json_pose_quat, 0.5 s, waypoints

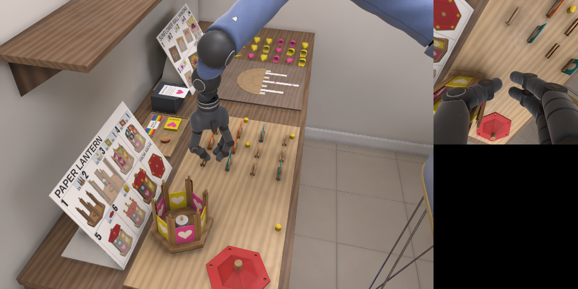R 770 -73 982, -6 -4 -100, -84 -54 7, 11, tips 0 -18 176, 15 16 178, -15 16 178. Base. Camera 551 764 1742, 18 -75 -64, -97 -25 1
{"arm": {"position": [0.770, -0.073, 0.982], "rotation": [0.029, 0.879, -0.476, -0.016], "gripper": 0.011, "thumb": [0.000, -0.018, 0.176], "index": [0.015, 0.016, 0.178], "middle": [-0.015, 0.016, 0.178]}, "base": [0.000, 0.000, 0.000]}

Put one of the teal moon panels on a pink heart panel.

{"arm": {"position": [0.747, -0.216, 0.887], "rotation": [0.028, 0.708, -0.705, -0.031], "gripper": 0.012, "thumb": [0.000, -0.017, 0.176], "index": [0.015, 0.017, 0.178]}}
